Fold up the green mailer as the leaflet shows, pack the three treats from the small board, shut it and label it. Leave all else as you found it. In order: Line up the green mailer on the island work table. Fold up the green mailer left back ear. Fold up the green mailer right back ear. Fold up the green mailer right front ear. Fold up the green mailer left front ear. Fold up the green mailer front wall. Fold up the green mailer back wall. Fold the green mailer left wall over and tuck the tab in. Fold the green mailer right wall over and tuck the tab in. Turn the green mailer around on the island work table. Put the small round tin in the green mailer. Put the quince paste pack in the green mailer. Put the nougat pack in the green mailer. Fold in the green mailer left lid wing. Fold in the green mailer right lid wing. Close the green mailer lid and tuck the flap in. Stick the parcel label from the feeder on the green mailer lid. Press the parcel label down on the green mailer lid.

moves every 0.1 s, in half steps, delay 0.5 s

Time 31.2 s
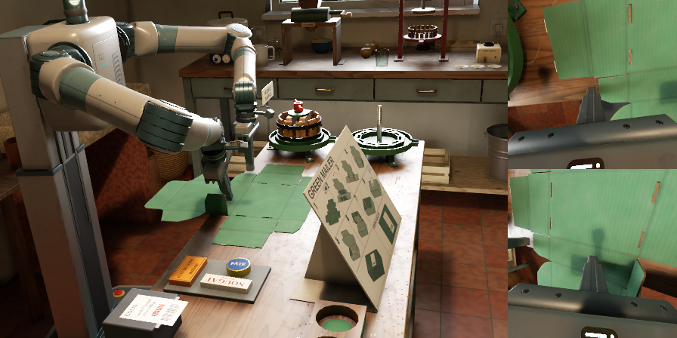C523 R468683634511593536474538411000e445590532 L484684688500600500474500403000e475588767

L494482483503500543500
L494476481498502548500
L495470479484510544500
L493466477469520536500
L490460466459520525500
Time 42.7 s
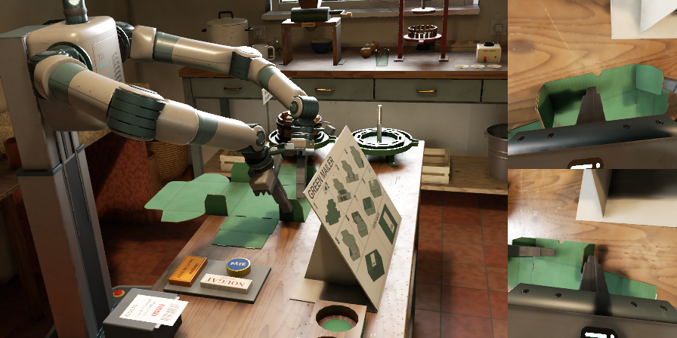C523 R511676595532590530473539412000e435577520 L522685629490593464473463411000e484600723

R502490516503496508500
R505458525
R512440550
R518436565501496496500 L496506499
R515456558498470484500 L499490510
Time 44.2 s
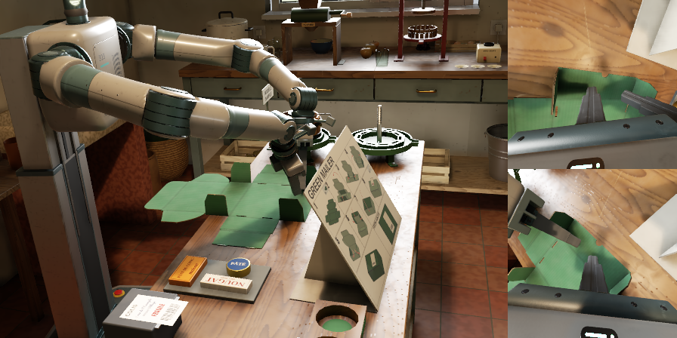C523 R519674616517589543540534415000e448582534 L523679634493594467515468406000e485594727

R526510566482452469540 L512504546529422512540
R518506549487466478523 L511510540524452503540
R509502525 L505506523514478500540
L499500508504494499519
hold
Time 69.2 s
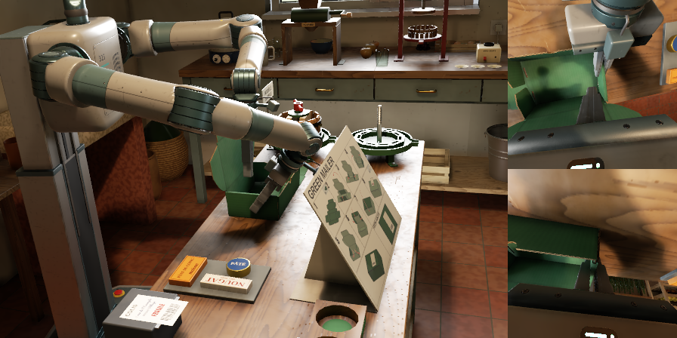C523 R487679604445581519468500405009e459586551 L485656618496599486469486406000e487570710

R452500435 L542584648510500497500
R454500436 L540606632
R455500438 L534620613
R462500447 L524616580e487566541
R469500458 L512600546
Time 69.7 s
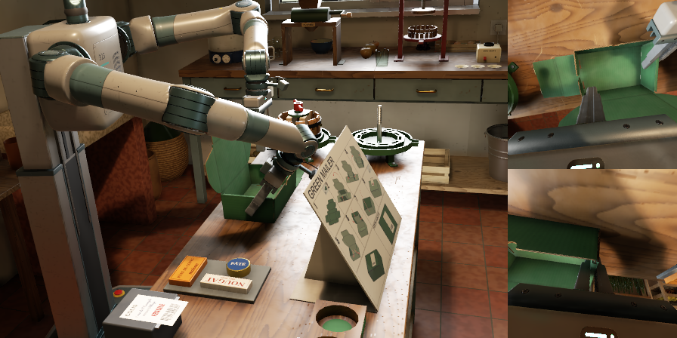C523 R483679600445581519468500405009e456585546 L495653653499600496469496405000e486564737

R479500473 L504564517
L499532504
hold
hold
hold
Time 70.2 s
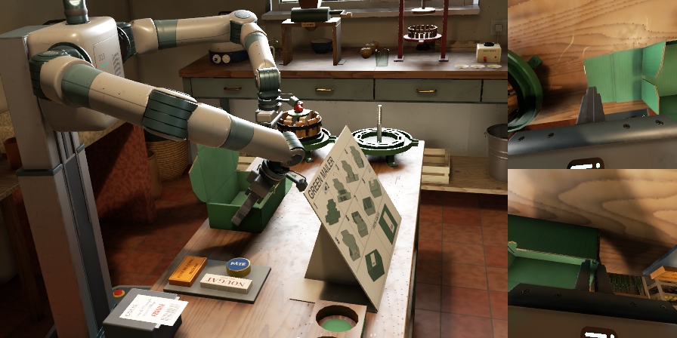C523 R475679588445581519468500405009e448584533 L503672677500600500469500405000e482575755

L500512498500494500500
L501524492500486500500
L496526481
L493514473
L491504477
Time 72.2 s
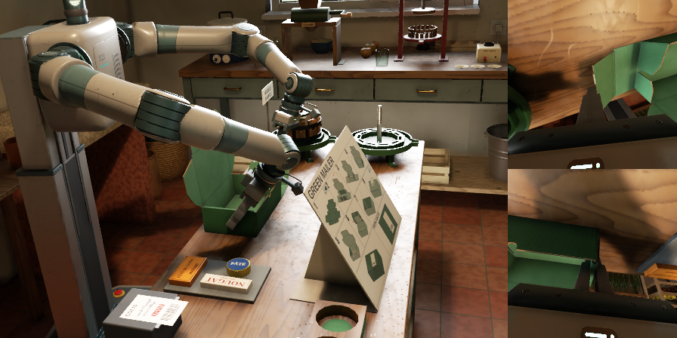C523 R472679583444581518468499405009e445583531 L502672673464592489466475409000e483584748

L473506428474492497530e496536498
L473522428478494499540e498546488
L475536428484498500528e502548472
L475542430490498501514e507542457
L476526432498500500500e515518443
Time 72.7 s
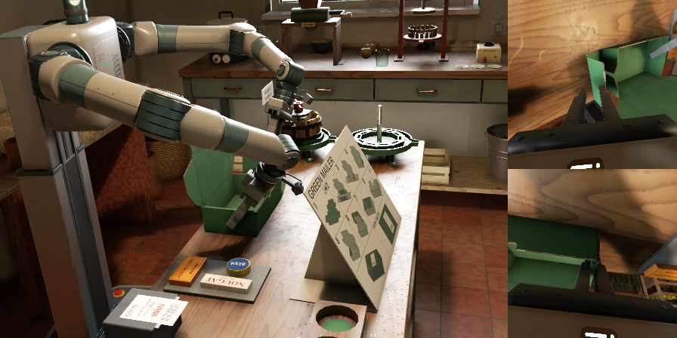C523 R472679583444581518468500405009e446583531 L498662660467587464471454416041e480585757

L476506432508500497485
L478492437517500494500
L479494443527502491484
L483512460541504495500
L489532476552508501494
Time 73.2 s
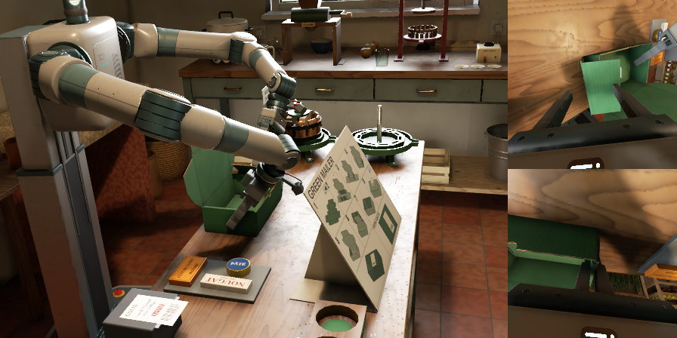C523 R472679583444581518468500405009e446583531 L493667645469582451474444422095e480592755

L497548494563510510500
L501554506568510519490e501504315
L502550512565508526500e487524317
L502544512557506531490e471544327
L502530514542504534489e464556350
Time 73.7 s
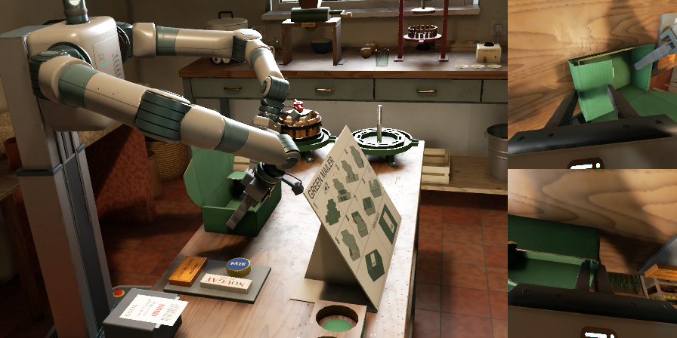C523 R472679583444581519468500405009e446583531 L489668633471590467471459414063e485588738

L498518512528504534497
L500506516515502524500
L500502518507500511480
L503498523
L503498523502500500490
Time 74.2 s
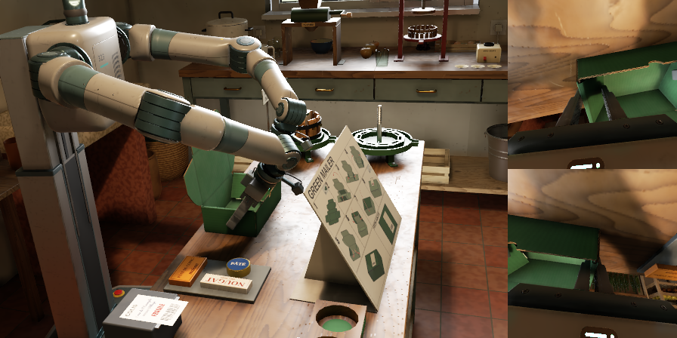C523 R472679583444581519468500405009e446583531 L489678634455589510469495405042e485588703

R498500502500500500500 L503494521502500498490
L502494514504500499490
L501494510504500499490
L501496508504500499491
L499498506502500498492
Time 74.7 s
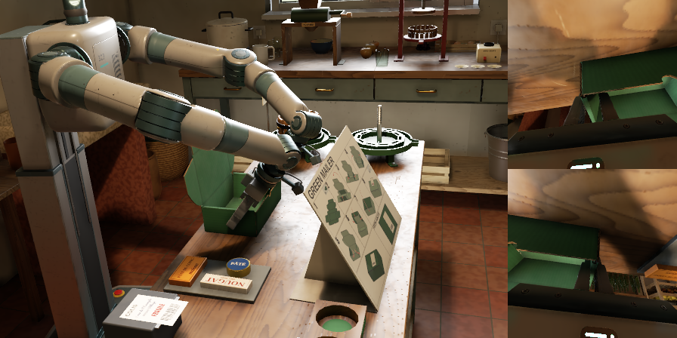C523 R472679583445581519468500405009e446583531 L490680636444581517468499405025e481595689

L499500506502500498493
L498498504502500498495
L498498504502500498495
L498498502502500498495
L498498502500500500495
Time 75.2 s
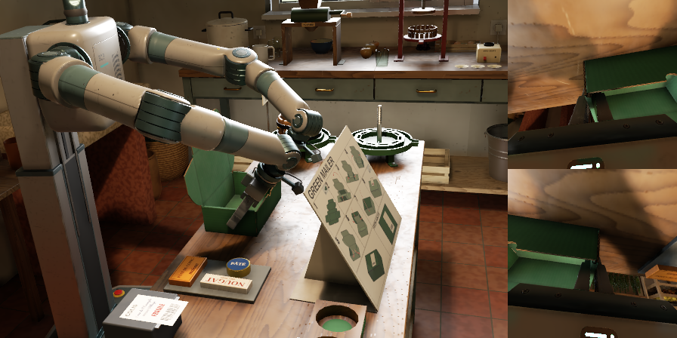C523 R472679584445581519468501405009e446583531 L490679638444581518468499405012e481595691

L498498502
hold
hold
R496500501500500502521
hold
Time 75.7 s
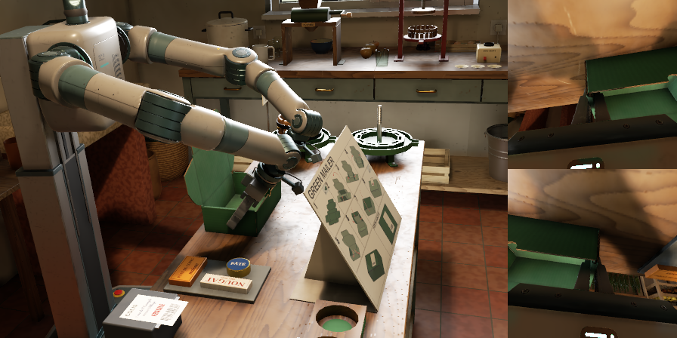C523 R472679583445581519468501405009e446583531 L490679638444581519468500405009e481595691

hold
hold
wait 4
R504484501
R515462496
R531426494499500496500
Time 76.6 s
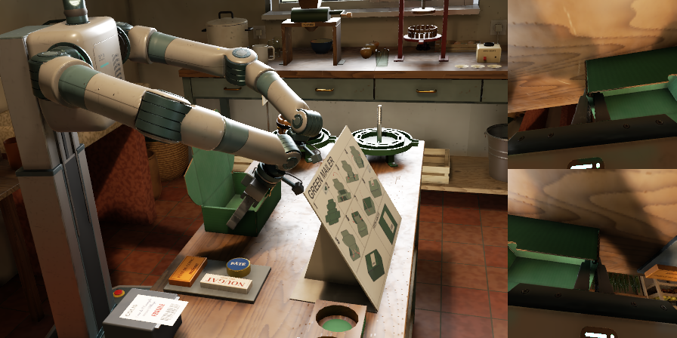C523 R472679583444581519469500405022e446583531 L490679638444581519469500405008e481595691

R545392492499500492500
R546384520499502480500e499426496 Le495506491
R534404567498504468500e497428496
R515438617498504455500e500434502
R504464648496504449500
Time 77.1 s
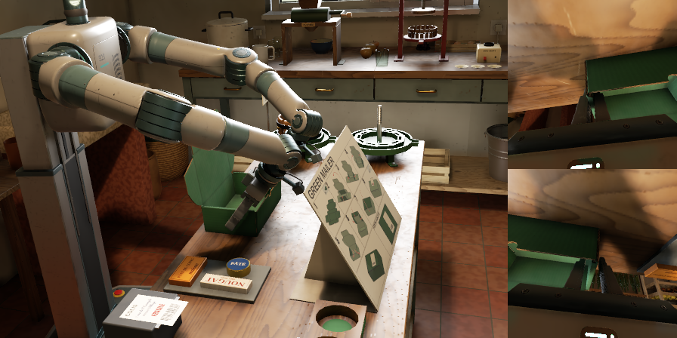C523 R473677583444581519468500405030e446583531 L490679638444581519468500405008e481595691

R498480661497504447470
R495486665499504447500
R497500665499504447500
R506518662500506450500
R512534645501504460500e564502597
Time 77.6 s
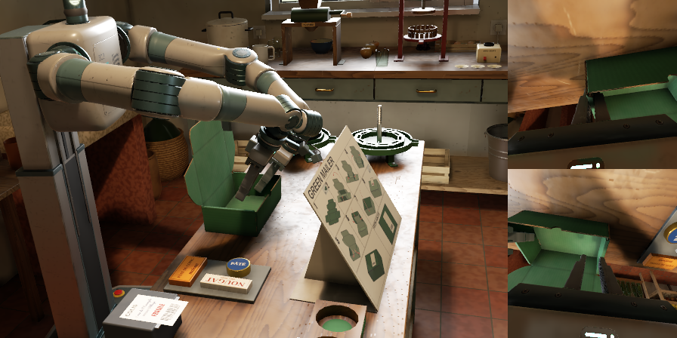C523 R481659590458589518467504406030e445569530 L490679638444581519468500405008e481595691

R513538619e557518590
R512530580502500488500e540518568
R506518545
hold
R499500504 L498496502
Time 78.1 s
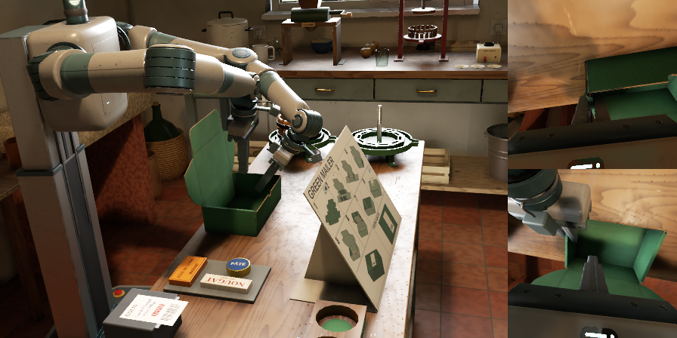C523 R481657623495599516468513406000e453560540 L490679638444581519468500405008e481595691

hold
hold
hold
hold
R496496503
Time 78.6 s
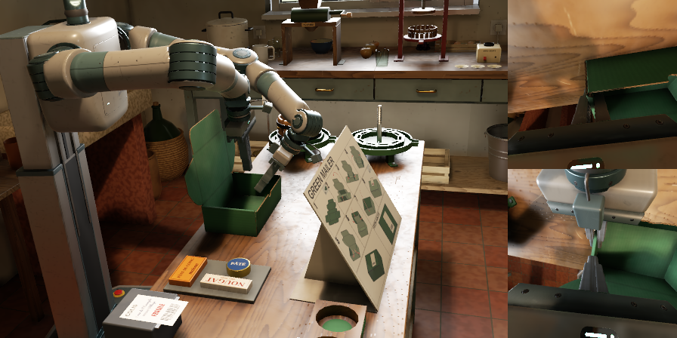C523 R484663640506599516469517406000e461562553 L491679638444581519468500405008e481595691

hold
hold
hold
hold
R498512502 L498498502500500500508
R498526502
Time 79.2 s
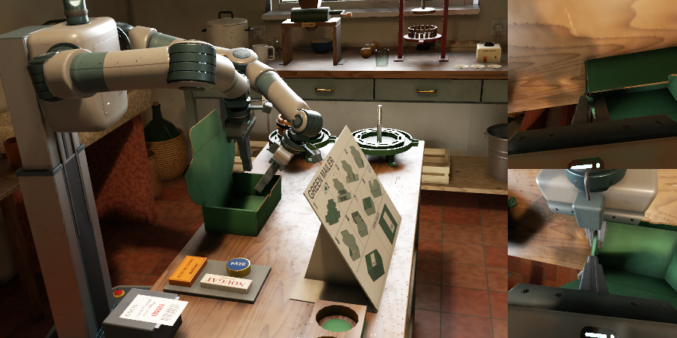C523 R484663640506598517469518407000e461562553 L491679638444581519468500405008e481595691

R498536502
R498536502
R498532502
R498536502 L496496501500500500508
R498538502
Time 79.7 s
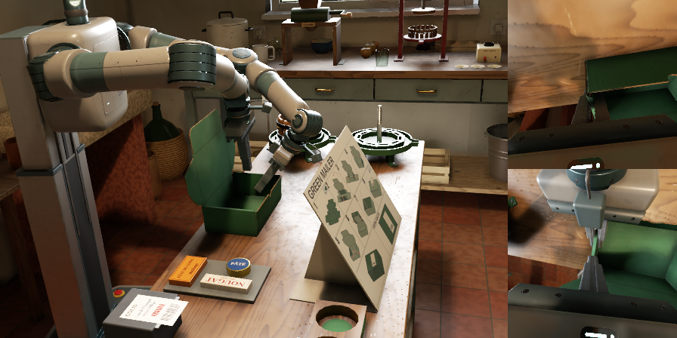C523 R483664640506598517469518406000e461562553 L491679638444581519468500405009e481595691

R498538502
hold
R498540502 L498496500500502500510
hold
L502498502
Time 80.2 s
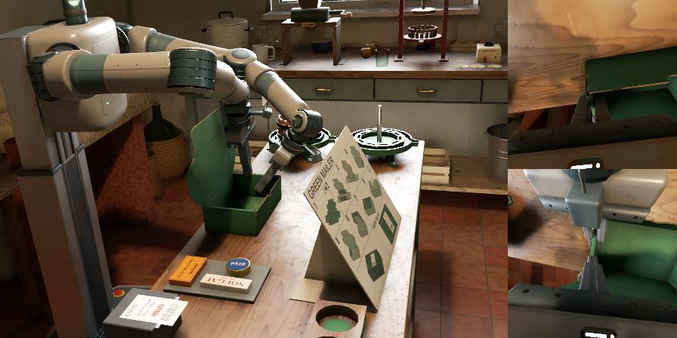C523 R483667640506598517469518407000e461566553 L491679638444581518468500405010e481596691

R496542498
R496544498
R496544498496502501500 L500498502500500500497
L500498502500500500496
hold
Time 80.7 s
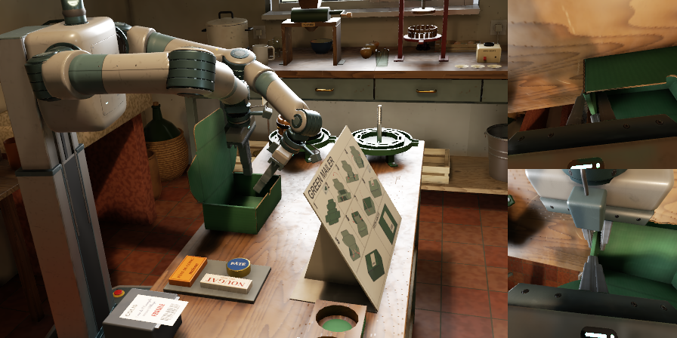C523 R484667640506598518469519407000e461566553 L490679638444581519468500405020e481596690

L500500500500500500497
hold
hold
hold
hold
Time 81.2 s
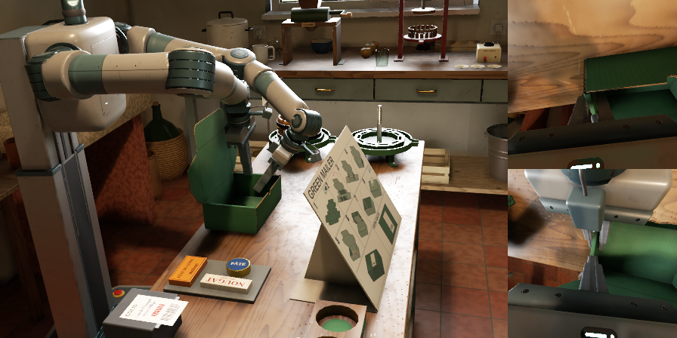C523 R484667640506598518469519407000e461567553 L490679638444581519468500405016e481596690

R496516498494500501500
R495488489490500503500e506478517
R487456460485500504500e493452495
R478430423481500506500e476432469 L499496504500500500487
R460434384479500505500e456434434 L496494503
R450460355479500505500e444454418
R446486340479500507500e435474407
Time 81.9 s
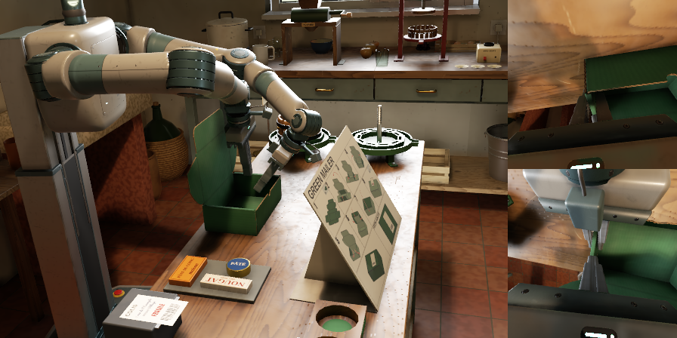C523 R483667640506598517469518407000e461566553 L490679638444581519468500405013e481596691

R448498334479500507500e429482406
R448502334479500509500e427490410
R449508342479500507500e428496418 L498500504500500500500
R459526378481500508500
R472548422483500506500e480540467
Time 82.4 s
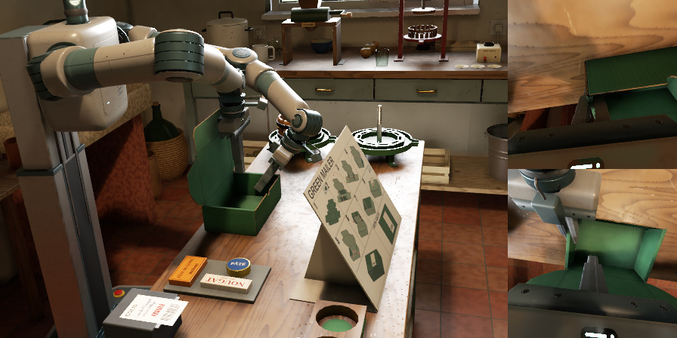C523 R478657620502600504468504405000e455555546 L490679638444581519468500405009e481595691

R486558464e503562490
R496556487e510560499
R498546498
R498536500
R496538499
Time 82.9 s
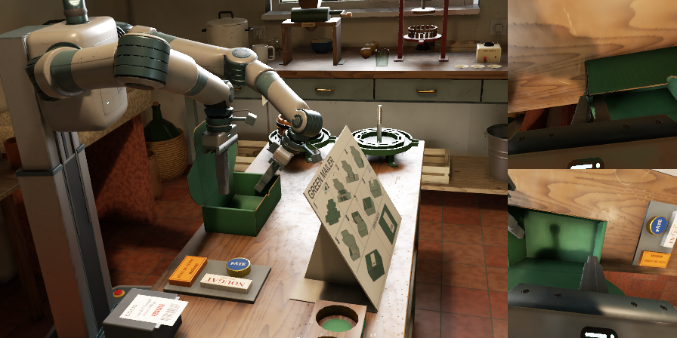C523 R468660588497600491469490406000e440553527 L490679638444581519468500405009e481595691

R496542499
hold
R496542499
R496542498502502500500
hold
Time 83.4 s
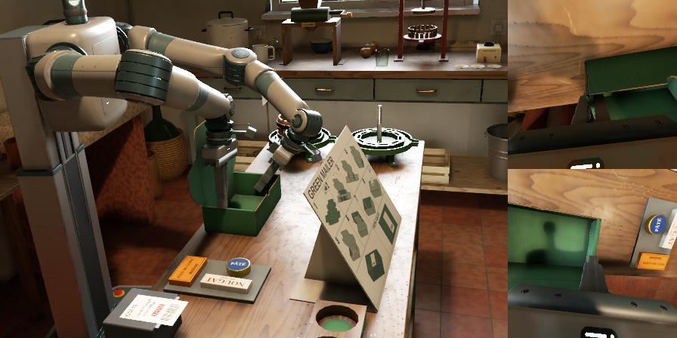C523 R467667585496599486469486406000e440561525 L490679638444581519468501405009e481595690

hold
R496514498506502499500
R497484490512502498500
R499448460521502495500
R500412421525502491500e366470398
R498394387530502488500e325472385 L494494501
